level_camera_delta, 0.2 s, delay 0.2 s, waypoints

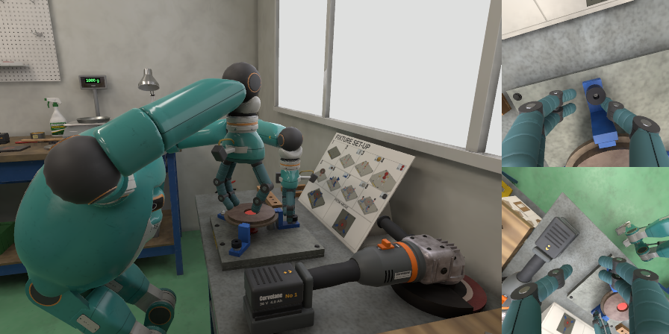R -17 235 591, 0 100 0, -86 0 51, 37, tips 0 -28 145, 12 27 146, -12 27 146. L 113 396 903, 0 100 -1, -7 -1 -100, 35, tips 0 31 147, 12 -21 147, -12 -21 146. Base. Camera 455, 0 26 97, 100 1 0

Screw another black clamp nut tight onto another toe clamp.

R500500500500500500499t500501500i500500500m500499500 L510499485500500501488t500488498i500500500m500500500 B500500500
